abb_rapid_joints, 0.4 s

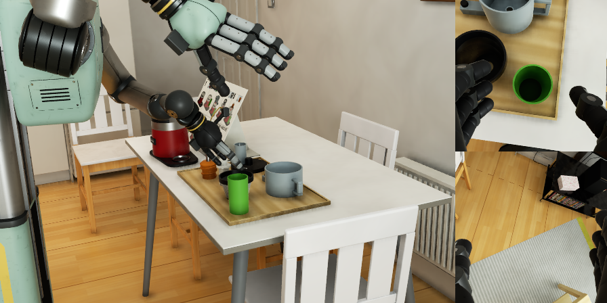R joints 161 -6 97 136 68 17 -167, 394 -462 530, 67 2 -74, 44 -81 38, 126, tips 0 -75 145, 23 74 147, 0 74 147, -23 74 147. L joints 18 52 -63 134 18 -91 159, 459 224 170, 58 19 -79, 31 -95 -1, 83, tips 0 52 145, 23 -49 147, 0 -49 147, -23 -49 147. Torso joints 809. Base. Camera 238 -1326 680, 13 95 -30, 99 -15 -5
T_ROB_R: MoveAbsJ [160.5,-6.0,97.1,136.4,67.6,16.9,-167.0], vmax, fine, tool0;
T_ROB_R: g_MoveTo 126.1;
T_ROB_R: Set_thumb [0.0,-75.3,145.1];
T_ROB_R: Set_index [23.0,73.6,146.7];
T_ROB_R: Set_middle [0.0,73.6,146.7];
T_ROB_R: Set_ring [-23.0,73.6,146.7];
T_ROB_L: MoveAbsJ [18.3,52.0,-62.7,134.0,18.2,-90.7,158.9], vmax, fine, tool0;
T_ROB_L: g_MoveTo 83.3;
T_ROB_L: Set_thumb [0.0,51.5,145.2];
T_ROB_L: Set_index [23.0,-49.5,146.9];
T_ROB_L: Set_middle [0.0,-49.4,146.9];
T_ROB_L: Set_ring [-23.0,-49.4,146.9];
Set_torso [809.3];
Set_base [0.0,0.0,0.0];

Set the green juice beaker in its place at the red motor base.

T_ROB_L: MoveAbsJ [19.7,50.6,-67.0,126.9,19.6,-85.0,160.1], vmax, fine, tool0;
T_ROB_L: g_MoveTo 83.6;
T_ROB_L: Set_thumb [0.0,51.2,145.5];
T_ROB_L: Set_index [23.0,-49.8,146.9];
T_ROB_L: Set_middle [0.0,-49.8,146.9];
T_ROB_L: Set_ring [-23.0,-49.8,146.9];
Set_base [0.0,0.1,0.0];
